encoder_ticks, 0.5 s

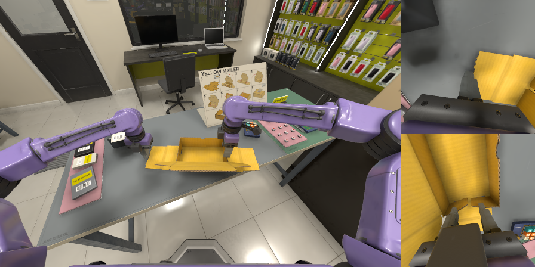R joints 121 34 63 103 -39 -91 0, 477 -110 76, 0 1 -100, 100 -4 0, 50. L joints 101 58 77 107 -54 -103 -100, 489 252 21, 0 0 -100, 0 -100 0, 0. Torso joints 674. Base. Head 0 46. Camera 127 1 532, 70 0 -72, 0 -100 0
3420,2432,2768,3223,1600,1008,2049,50,3196,2709,2924,3262,1438,880,906,0,674,0,0,2048,2047,2570

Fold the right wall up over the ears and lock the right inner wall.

3405,2434,2761,3217,1590,1014,2039,51,3207,2682,2918,3255,1450,882,923,0,673,0,0,2048,2047,2570
